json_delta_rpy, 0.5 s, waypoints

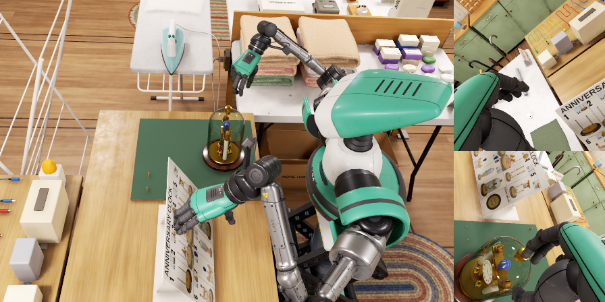R 287 -430 329, 6 1 -100, 63 77 5, 40, tips 15 19 124, 24 74 125, 6 74 125, -10 41 66, -22 39 60. L 435 240 492, 0 0 -100, -100 0 0, 96, tips 15 12 123, 21 -106 124, 4 -106 125, -13 -107 122, -28 -104 102. Base. Camera 473 801 1336, -8 -67 -73, -100 4 7

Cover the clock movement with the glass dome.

{"right": {"position": {"x": -8.2, "y": -5.8, "z": 4.2}, "rotation": {"roll": -0.1, "pitch": 1.2, "yaw": 0.1}, "grip": 0.43, "thumb": {"thumb_x": 0.1, "thumb_y": 0.1, "thumb_z": 0.0}, "index": {"index_x": 0.0, "index_y": -0.2, "index_z": 0.0}, "middle": {"middle_x": 0.0, "middle_y": 0.1, "middle_z": 0.0}, "ring": {"ring_x": -0.1, "ring_y": 0.0, "ring_z": 0.1}, "little": {"little_x": 0.6, "little_y": -0.1, "little_z": -0.9}}, "left": {"position": {"x": 1.0, "y": 0.1, "z": -0.4}, "rotation": {"roll": 0.1, "pitch": 0.2, "yaw": 0.0}}, "base": {"forward": 0.0, "left": -0.2, "turn_left": 0.0}}
